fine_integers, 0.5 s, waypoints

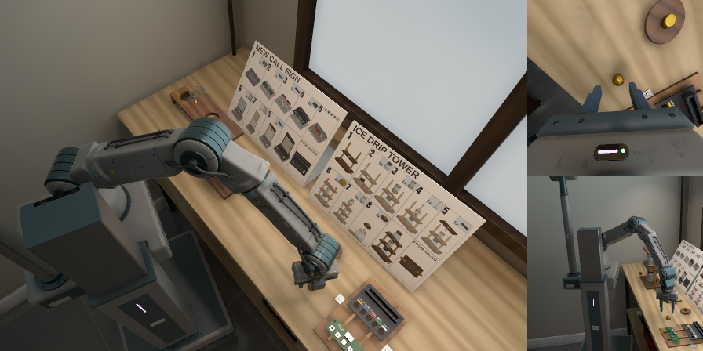R -354 -449 55, 0 -1 -100, -28 -96 1, 50. Base. Camera -584 -202 1095, 49 -23 -84, -43 -90 -1
-35357,-44943,5531,31006,-4503,-16,5030,0,0,0

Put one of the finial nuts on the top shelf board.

-35384,-45629,1512,31008,-4494,-22,5030,-4,0,0
